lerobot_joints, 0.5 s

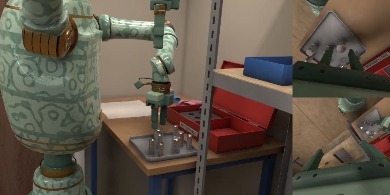R joints -5 134 38 122 -73 100 -162, 327 -250 389, 0 0 -100, 0 100 0, 110. L joints 96 18 -111 114 -122 84 -140, 351 39 78, 0 1 -100, 55 83 0, 43. Torso joints 371. Base. Camera 311 -1039 449, -1 97 -25, 100 2 5
{"right_j1.pos": -5.5, "right_j2.pos": 134.2, "right_j3.pos": 37.7, "right_j4.pos": 122.1, "right_j5.pos": -73.2, "right_j6.pos": 99.6, "right_j7.pos": -162.2, "right_grip.pos": 100, "left_j1.pos": 96.3, "left_j2.pos": 17.6, "left_j3.pos": -111.0, "left_j4.pos": 114.2, "left_j5.pos": -122.3, "left_j6.pos": 84.3, "left_j7.pos": -140.0, "left_grip.pos": 39, "t1.pos": 370.7, "forward.pos": 0.0, "left.pos": 0.0, "turn_left.pos": 0.0}

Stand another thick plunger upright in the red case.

{"right_j1.pos": -5.5, "right_j2.pos": 134.2, "right_j3.pos": 37.7, "right_j4.pos": 122.1, "right_j5.pos": -73.2, "right_j6.pos": 99.6, "right_j7.pos": -162.2, "right_grip.pos": 100, "left_j1.pos": 95.5, "left_j2.pos": 17.5, "left_j3.pos": -111.5, "left_j4.pos": 114.0, "left_j5.pos": -123.0, "left_j6.pos": 83.6, "left_j7.pos": -139.6, "left_grip.pos": 39, "t1.pos": 370.8, "forward.pos": 0.1, "left.pos": -0.1, "turn_left.pos": 0.0}
